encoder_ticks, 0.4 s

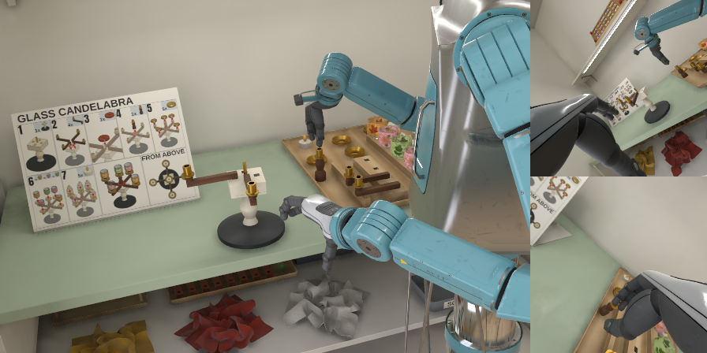R joints 2 15 -2 125 -22 -109 61, 369 -366 162, 2 -1 -100, 39 -92 1, 26, tips 15 26 124, 21 68 126, 4 68 125. L joints -24 29 -13 133 45 -32 -28, 325 113 173, 39 -37 -84, -62 57 -54, 96, tips 15 12 123, 21 -106 124, 4 -106 125. Torso joints 418. Base. Camera 171 1050 763, 21 -87 -44, -98 -19 -8
2076,2215,2030,3475,1803,813,2744,26,15,26,124,21,68,126,4,68,125,1780,2382,1902,3564,2565,1685,1735,96,15,12,123,21,-106,124,4,-106,125,418,0,0,2048

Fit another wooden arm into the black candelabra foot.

1839,2230,2115,3569,1857,941,2764,26,15,26,124,21,67,126,4,68,125,1780,2381,1902,3565,2563,1684,1736,96,15,12,123,21,-106,124,4,-106,125,418,0,0,2048
